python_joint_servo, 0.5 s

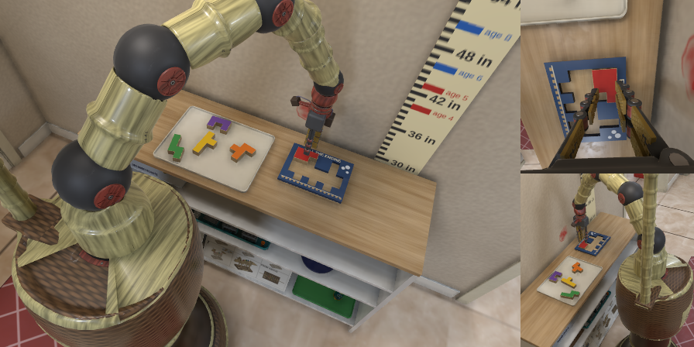R joints 25 40 29 74 1 35 64, 647 -272 78, 0 0 -100, 100 1 0, 31. Torso joints 285. Base. Camera -177 -385 1010, 56 18 -81, 41 -91 8
arm.servo_j([0.430, 0.704, 0.505, 1.293, 0.014, 0.618, 1.122])
arm.gripper.move(0.031)
torso.move(0.285)
base.move(0.000, 0.000, 0.000)

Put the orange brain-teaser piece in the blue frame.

arm.servo_j([0.289, 0.543, 0.604, 1.497, 0.021, 0.479, 1.354])
arm.gripper.move(0.082)
